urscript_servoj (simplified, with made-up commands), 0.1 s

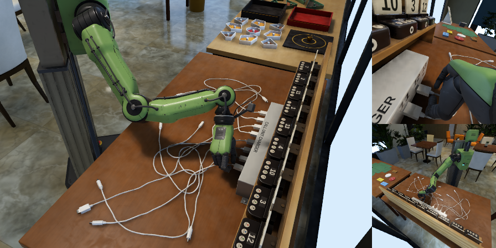R joints 25 49 77 -105 112, 453 -635 826, 24 -25 -94, -63 -77 4, 9, tips 18 30 107, 18 64 108, 7 43 74, -9 41 66. Torso joints 589. Base. Camera 178 -1207 1536, 16 74 -65, 98 -21 1
servoj([0.4376, 0.8552, 1.3364, -1.8321, 1.9615])
rq_move(232)
set_thumb([0.018, 0.030, 0.107])
set_index([0.018, 0.064, 0.108])
set_middle([0.007, 0.043, 0.074])
set_ring([-0.009, 0.041, 0.066])
set_torso([0.589])
set_base([0.000, 0.000, 0.0000])

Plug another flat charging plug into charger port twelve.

rq_move(253)
set_thumb([0.018, 0.035, 0.106])
set_index([0.019, 0.059, 0.108])
